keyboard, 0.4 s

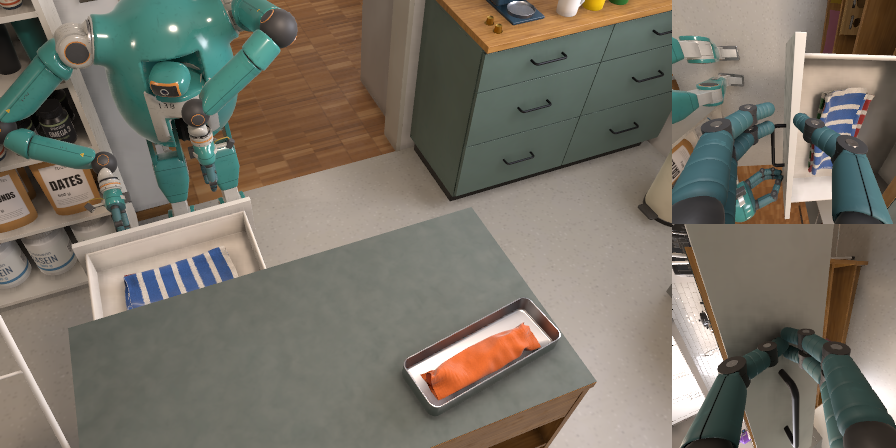R -622 1325 1098, 30 51 -81, -18 86 47, 0, tips 0 -4 145, 12 5 146, -12 6 146. L -360 1196 1196, 2 100 -7, 33 -8 -94, 20, tips 0 19 145, 12 -18 147, -12 -18 146. Base. Camera 2101, -1 76 66, 100 1 0

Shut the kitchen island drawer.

R> d2 s5 L> x1
